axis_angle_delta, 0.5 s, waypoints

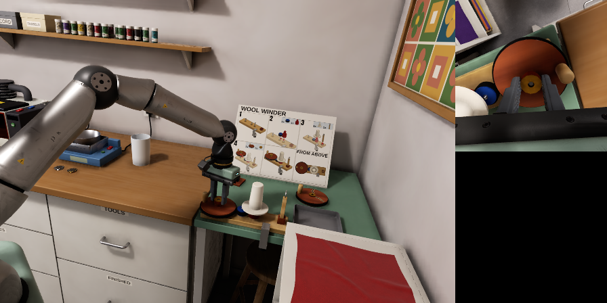R 654 -3 839, 0 0 -100, -28 96 0, 29. Base. Camera 77 -615 1338, 65 67 -37, 74 -67 8

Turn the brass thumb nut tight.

position: 0.0 0.0 -0.1; rotation: -0.07 0.02 -1.00 1.1; gripper: 4.3
base: 0.0 0.0 0.0
